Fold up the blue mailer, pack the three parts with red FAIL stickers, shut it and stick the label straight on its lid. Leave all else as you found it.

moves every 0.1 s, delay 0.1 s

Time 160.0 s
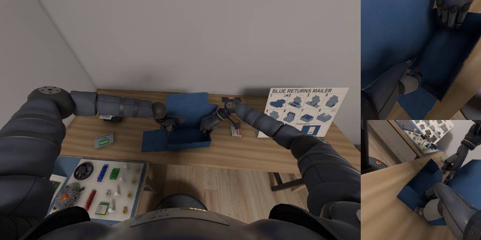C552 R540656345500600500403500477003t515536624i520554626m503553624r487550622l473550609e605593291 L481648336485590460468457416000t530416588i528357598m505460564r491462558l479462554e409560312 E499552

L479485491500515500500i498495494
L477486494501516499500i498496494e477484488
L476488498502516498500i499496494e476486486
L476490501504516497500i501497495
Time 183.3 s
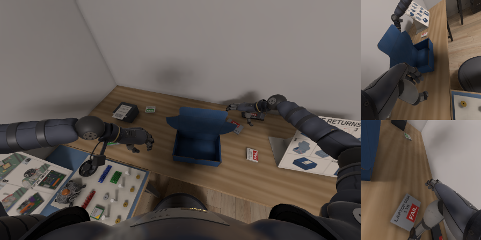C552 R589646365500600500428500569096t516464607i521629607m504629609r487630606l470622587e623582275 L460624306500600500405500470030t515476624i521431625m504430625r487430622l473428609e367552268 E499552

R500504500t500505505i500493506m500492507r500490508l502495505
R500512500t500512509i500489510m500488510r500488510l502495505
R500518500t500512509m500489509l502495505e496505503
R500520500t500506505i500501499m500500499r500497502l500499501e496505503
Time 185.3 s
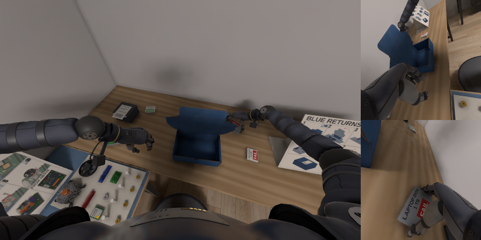C552 R589664365500600500427500569096t515484622i521606624m504605625r487604622l472602604e618589277 L460624306500600500405500470030t515476624i521431625m504430625r487430622l473428609e367552268 E499552

Rt500510503i500497501m500502499r500499500
Rt499521505i500494502m500501500r500499500
Rt499528506i500490503m500495501r500497501
hold
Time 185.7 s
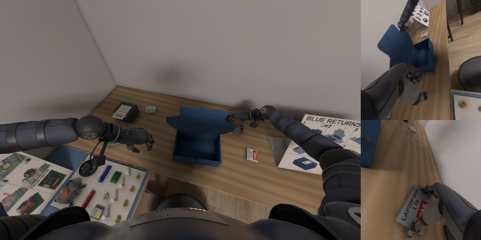C552 R589663365500600500427500569096t516485621i521606624m504606625r487604621l472601604e618589277 L460624306500600500405500470030t515476624i521431625m504430625r487430622l473428609e367552268 E499552

Rt499528506i500485504m500492501l501497501
hold
Rl500498501
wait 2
R499498500
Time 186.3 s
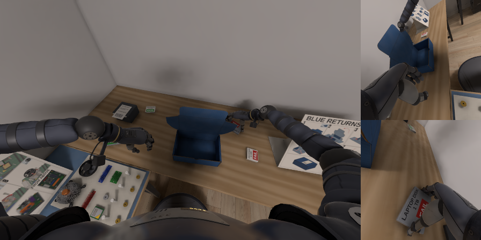C552 R589663365500600500427500569096t515486622i521605624m504605625r487604621l472598605e618589277 L460624306500600500405500470030t515476624i521431625m504430625r487430622l473428609e367552268 E499552

R499490500
R500482500
R500477500
R500481499
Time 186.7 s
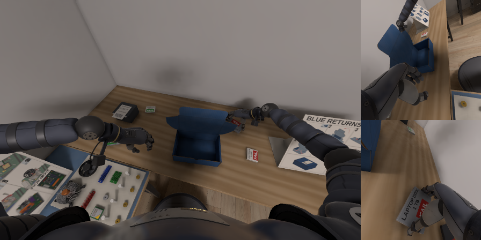C552 R589657365500600500427500569096t515486623i521605624m504605625r487605621l472598606e620587276 L460624306500600500405500470030t515476624i521431625m504430625r487430622l473428609e367552268 E499552

R500490500
hold
hold
hold
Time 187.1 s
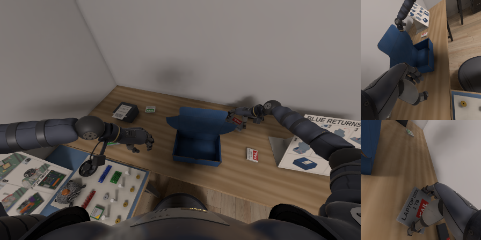C552 R589655365500600500427500569096t515486623i521605624m504605625r487605621l472598606e621586276 L460624306500600500405500470030t515476624i521431625m504430625r487430622l473428609e367552268 E499552

R503496487500502500500
R508493473500505500500
R513490461500507500500i499487503r501495501
R514488453500507500500
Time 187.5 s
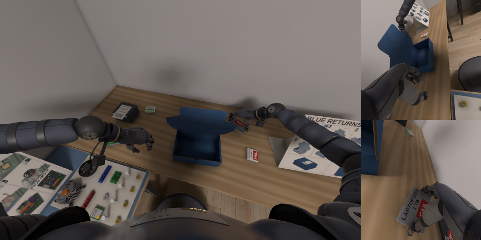C552 R593652353500600500433500574096t515487623i521605624m504605625r488605621l472598606e628581266 L460624306500600500405500470030t515476624i521431625m504430625r487430622l473428609e367552268 E499552

R513487449500507500500
R509487449500507500500
R499487450500505500500
R489488450499503501500
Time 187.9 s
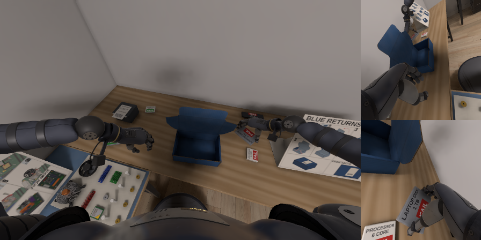C552 R595647334501600501439500579096t515487623i521605624m504605625r488605621l472598606e637566249 L460624306500600500405500470030t515476624i521431625m504430625r487430622l473428609e367552268 E499552

R482488451
R479488452
R474488455500499500500
R468488461500496500500
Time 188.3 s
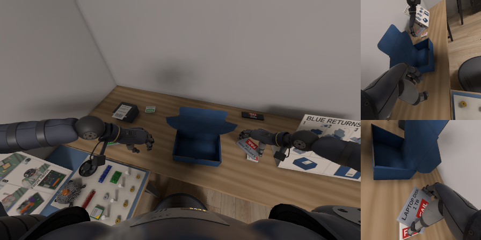C552 R587642314500600500440500580096t515487623i521605624m504605625r488605621l472598606e639551239 L460624306500600500405500470030t515476624i521431625m504430625r487430622l473428609e367552268 E499552

R459488475499490500500
R452490488499486500500
R448491497500483500500
R447491500500481500500t498527505i500487504
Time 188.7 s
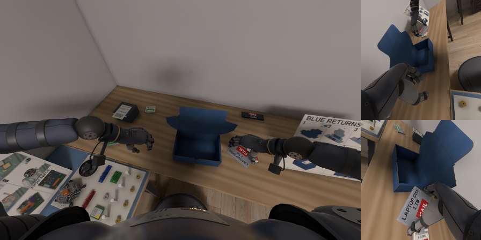C552 R567637307501600500426500567096t515487623i521605624m504605625r488605621l472598606e639556242 L460624306500600500405500470030t515476624i521431625m504430625r487430622l473428609e367552268 E499552

R447491501499481501500e492541530
R447492502499482501500e487541537
R448496508500484500500
R449501514500487500500
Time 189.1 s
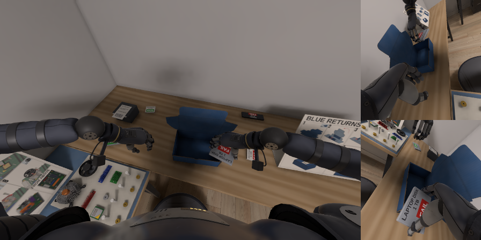C552 R545635308500600500411500545096t515486622i521605624m504605625r488605621l472598606e633574257 L460624306500600500405500470030t515476624i521431625m504430625r487430622l473428609e367552268 E499552

R452506522500490501500
R456509526500492501500
R463509523501494500500
R472507518501496500500
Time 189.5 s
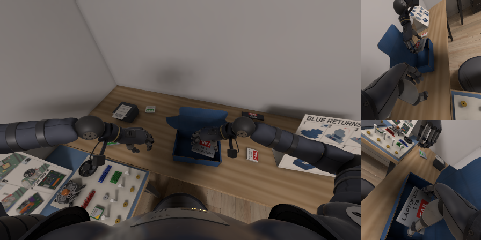C552 R525638319500600500405500533096t514486622i521605624m504605625r488605621l472598606e620589275 L460624305500600500405500470030t515476624i521431625m504430625r487430622l473428609e367552267 E499552

R485504510
R495501503t500527505i500488503r500494502
hold
hold
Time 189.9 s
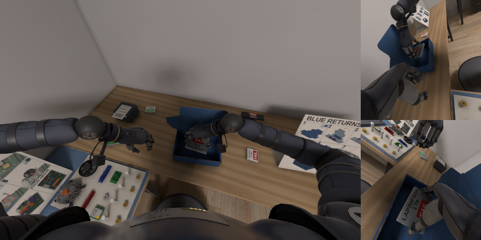C552 R522639321500600500405500532096t515487623i521606624m504605625r487605622l472598606e616592278 L460624306500600500405500470030t515476624i521431625m504430625r487430622l473428609e367552268 E499552

Rr500495501
R500499500
R500506500
R500518499
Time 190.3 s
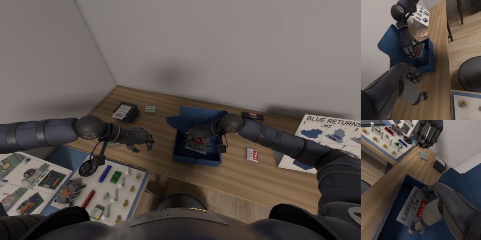C552 R522640321500600500405500532096t515487623i521606624m504605625r487605622l472598606e616592278 L460624306500600500405500470030t515476624i521431625m504430625r487430622l473428609e368552268 E499552

R500530499
R500539499
R500538499
R500529500
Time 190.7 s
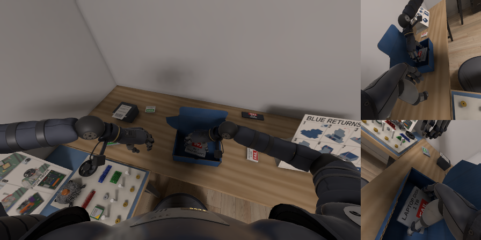C552 R522656320500600500405500532096t515487623i521606624m504605625r487605622l472598606e614597275 L460624306500600500405500470030t515476624i521431625m504430625r487430622l473428609e367552268 E499552

R501520500
R500517499
R500512500
hold
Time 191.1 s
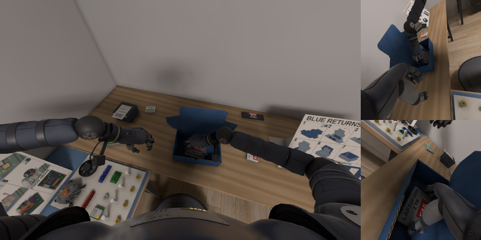C552 R522662320500600500405500532096t515487623i521606624m504605625r487605622l472598606e612600274 L460624306500600500405500470030t515476624i521431625m504430625r487430622l473428609e367552268 E499552

R500501500
hold
hold
Rt499513504i500494502m500496501r500497501
Rt500501500i500499500m500500501r500500501
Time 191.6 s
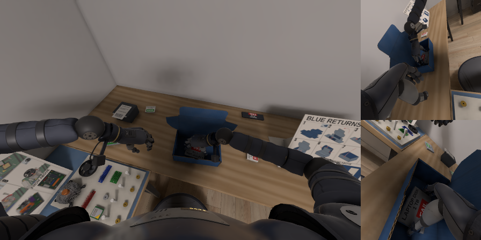C552 R522662320500600500405500532096t515486622i521606624m504605625r487605622l472598606e612600274 L460624306500600500405500470030t515476624i521431625m504430625r487430622l473428609e367552268 E499552

Rt500499499i500501499m500502500r500502500l500501499
Rt500496499i500503498m500503499r500503499l500502499
R501501500t500496498i500504497m500504498r500504498l500504498
Rt500494497i500507496m500508496r500509495l500508496
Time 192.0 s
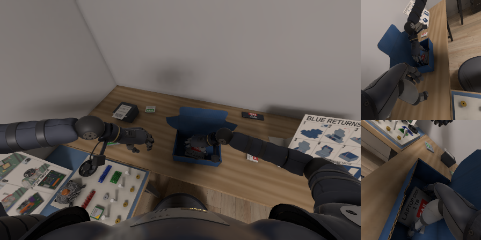C552 R522663320500600500405500532096t515481620i521609622m504609624r487609620l472601604e612600274 L460624306500600500405500470030t515476624i521431625m504430625r487430622l473428609e367552268 E499552

Rt500496497i500505497r500507496l501507495
Rt500499499
Ri500501500l500504497
Rl499504497
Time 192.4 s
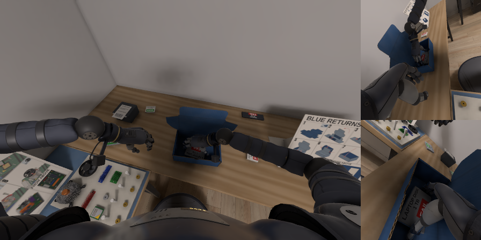C552 R522663320500600500405500532096t515479619i521613619m504615621r487615617l473605602e612600274 L460624306500600500405500470030t515476624i521431625m504430625r487430622l473428609e367552268 E499552

Rt500500499
Rl499504497
hold
R500499500
R500490500
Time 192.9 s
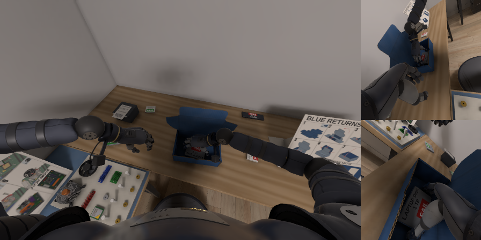C552 R522663320500600500405500532096t516480618i521614620m504615621r487615617l473606601e612600274 L460624306500600500405500470030t515476624i521431625m504430625r487430622l473428609e367552268 E499552

R500476500
R500462499
R501452497e509480508
R505453487l499504497
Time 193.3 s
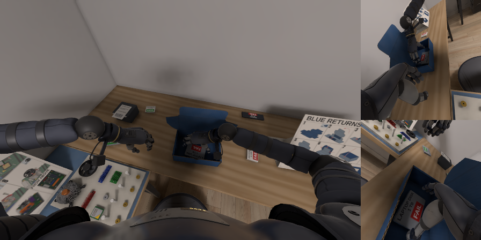C552 R522648320500600500405500532096t516480618i521614620m504615621r487615617l473606601e615595276 L460624306500600500405500470030t515476624i521431625m504430625r487430622l473428609e367552268 E499552

R511462471500499500500
R520475462499501500500
R529485464499507500500
R534493476500512500500
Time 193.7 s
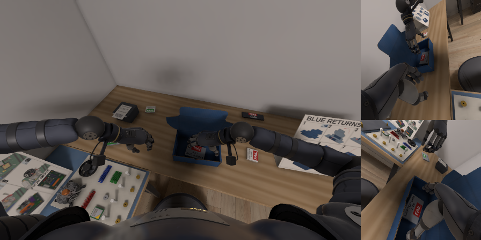C552 R530636307500600500407500536096t515480618i521614620m504615621r487615617l473607600e626585267 L460624306500600500405500470030t515476624i521431625m504430625r487430622l473428609e367552268 E499552

R535500490500516500500
R534503501499518500500l499504497
R533504504499519500500
R533503505500519500500
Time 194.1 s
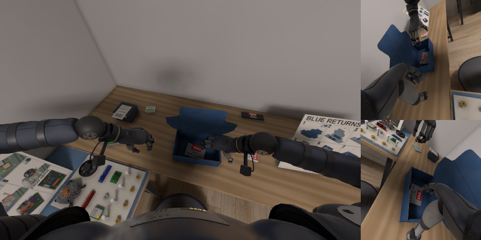C552 R547637305499600500421500561096t516480618i521614620m504615621r487615617l473608600e634574253 L460624306500600500405500470030t515476624i521431625m504430625r487430622l473428609e367552268 E499552

R534504504500519499500l499504497
R534504505500519499500
R533503505500520500500
R533503505500520500500l499503497
